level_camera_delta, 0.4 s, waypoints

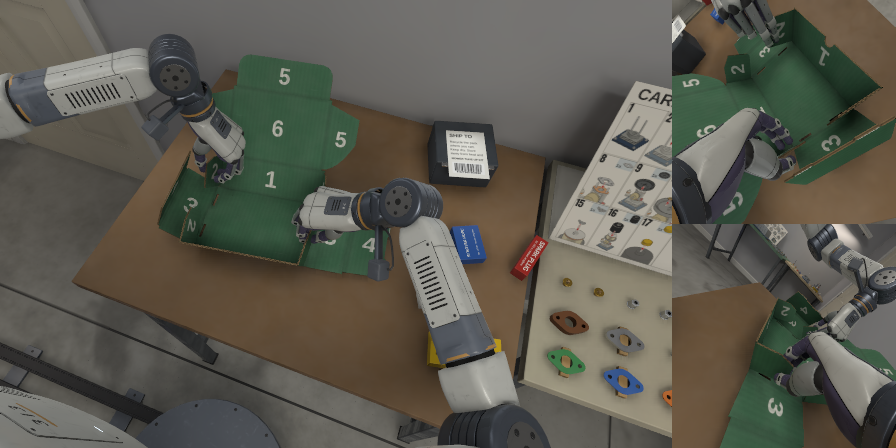R -33 663 348, -24 96 12, -94 -26 22, 0, tips 16 42 124, 24 54 126, 5 53 125, -10 43 56, -22 42 50. L -229 651 484, -41 91 3, -89 -41 22, 16, tips 15 -31 124, 24 -62 125, 6 -62 125, -10 -40 66, -22 -39 59. Camera 1513, 1 87 49, 100 -1 0

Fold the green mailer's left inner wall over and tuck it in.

R500500500500500500500t493524488i497486493m500490495r500499500l500500501 L499500495500497500484t500493500i500508500m500508500r500500500l500500500
